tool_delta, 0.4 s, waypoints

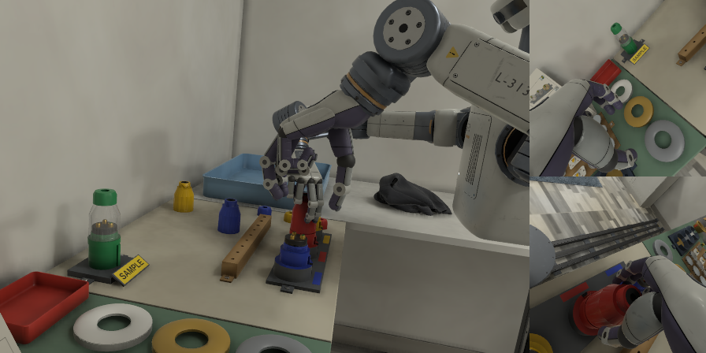R 117 283 960, 0 100 0, 30 0 -96, 62, tips 15 8 124, 24 85 125, 6 85 126, -10 41 66, -21 39 60. L 68 138 549, 0 100 0, 89 0 -45, 60, tips 15 -10 124, 24 -84 125, 6 -84 125, -10 -40 66, -22 -39 59. Camera 1171, 2 21 98, 100 -9 0

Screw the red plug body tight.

R500501500500500412490t500505500i500495500m500495500r500500499l500500499 L500500500500500500500t500499500i500500500m500501500r500500500l500500500
